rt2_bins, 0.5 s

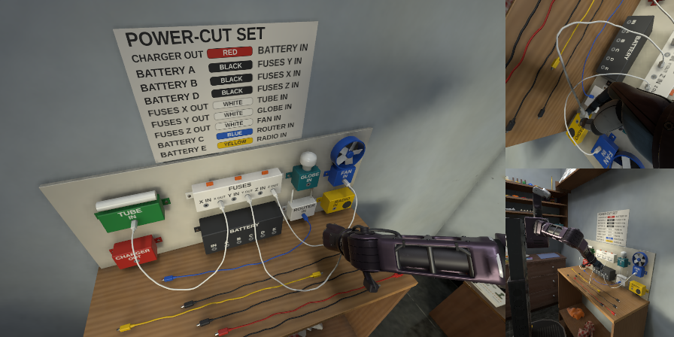R 480 -314 977, 47 -69 -56, 54 72 -43, 1, tips 13 31 104, 13 50 105, 5 37 53, -8 34 48, -18 35 44. Base. Head -8 38. Camera 136 -15 1518, 78 -11 -61, -14 -99 0

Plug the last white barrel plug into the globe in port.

0 161 145 163 102 163 211 255 128 128 128 128 128 128 128 129 127 128 129 127 128 128 127 128 128 128 128 128
